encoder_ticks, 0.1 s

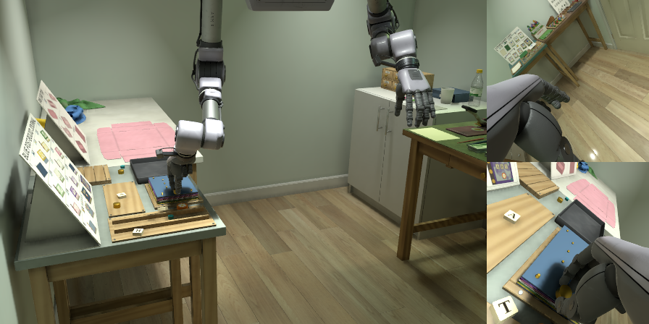R joints -16 3 86 -8 -105 163, 165 -352 44, 0 0 -100, -95 -30 0, 15, tips 15 32 124, 22 62 125, 5 62 125, -12 43 56, -28 40 51. L joints -56 26 143 -1 -51 26, 217 314 266, 0 0 -100, -100 0 0, 96, tips 15 12 123, 26 -105 124, 5 -106 125, -16 -106 122, -40 -102 103. Torso joints 784. Base. Camera 1489 -252 595, -94 7 -33, 8 100 0
1869,2083,3024,1958,850,3903,15,15,32,124,22,62,125,5,62,125,-12,43,56,-28,40,51,1417,2339,3677,2032,1469,2348,96,15,12,123,26,-105,124,5,-106,125,-16,-106,122,-40,-102,103,784,0,0,2048

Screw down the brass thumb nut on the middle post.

1846,2056,3031,1856,896,3785,16,15,32,123,22,63,125,5,62,124,-12,43,56,-27,39,52,1416,2339,3677,2032,1469,2348,96,15,12,123,26,-105,124,5,-106,125,-16,-106,122,-40,-102,103,784,0,0,2048
